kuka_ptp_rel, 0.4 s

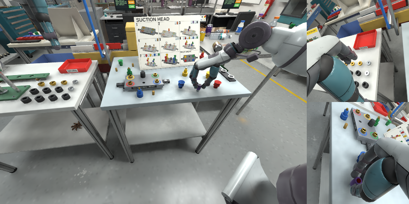R joints 128 115 -86 128 105 -59 -20, 455 -518 43, 0 0 -100, 86 51 0, 14, tips 21 39 154, 34 73 155, 9 73 155. L joints 138 24 -74 99 68 -98 70, 768 -45 265, 0 0 -100, -100 0 0, 119, tips 22 14 152, 30 -130 154, 6 -130 154. Torso joints 286. Base. Camera 240 -50 377, 55 -44 -71, -62 -78 0

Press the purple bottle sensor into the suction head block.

R: PTP_REL {A1 0.04, A2 -0.04, A3 0.28, A4 -0.04, A5 0.14, A6 -0.26, A7 0.07}
R: GRIP(0.0)
R: SET_thumb({thumb_x 1.9, thumb_y 18.2, thumb_z -4.9})
R: SET_index({index_x -1.9, index_y -9.8, index_z -3.0})
R: SET_middle({middle_x -0.4, middle_y -4.5, middle_z -3.4})
